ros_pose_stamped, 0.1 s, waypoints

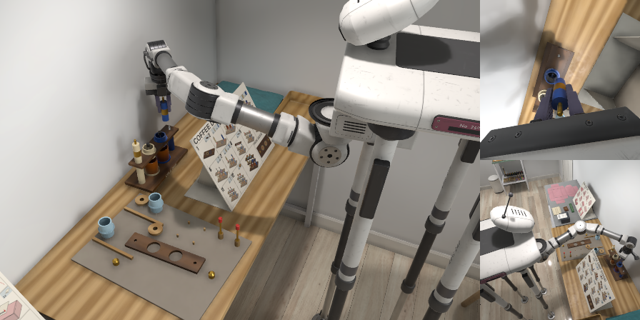R 840 -219 248, -1 0 -100, -90 -44 1, 24. Base. Camera 217 1004 1126, 20 -74 -64, -96 -28 1
pose: {position: {x: 0.8404, y: -0.2193, z: 0.2482}, orientation: {x: 0.848, y: -0.531, z: -0.002, w: 0.004}}
gripper: {position: 0.0238}
base: {forward: 0.0000, left: 0.0000, turn_left: 0.000}

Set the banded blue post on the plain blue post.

pose: {position: {x: 0.8549, y: -0.2664, z: 0.2282}, orientation: {x: 0.886, y: -0.463, z: 0.001, w: 0.001}}
gripper: {position: 0.0007}
base: {forward: 0.0002, left: -0.0004, turn_left: 0.000}
